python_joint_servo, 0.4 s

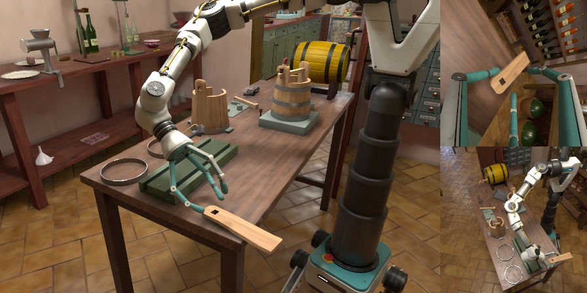R joints 67 51 -94 72 144 -59 -46, 557 -191 55, -3 81 -59, 80 37 47, 72, tips 0 -43 200, 37 22 199, -37 21 200. Torso joints 453. Base. Camera 999 261 517, -64 -63 -45, -70 71 0
arm.servo_j([1.177, 0.889, -1.644, 1.259, 2.511, -1.025, -0.802])
arm.gripper.move(0.072)
arm.move_thumb(0.000, -0.043, 0.200)
arm.move_index(0.037, 0.022, 0.199)
arm.move_middle(-0.037, 0.021, 0.200)
torso.move(0.453)
base.move(0.000, 0.000, 0.000)

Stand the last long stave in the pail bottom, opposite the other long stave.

arm.servo_j([1.081, 0.847, -1.549, 1.173, 2.464, -1.058, -0.819])
arm.gripper.move(0.071)
arm.move_thumb(0.000, -0.041, 0.200)
arm.move_index(0.036, 0.021, 0.199)
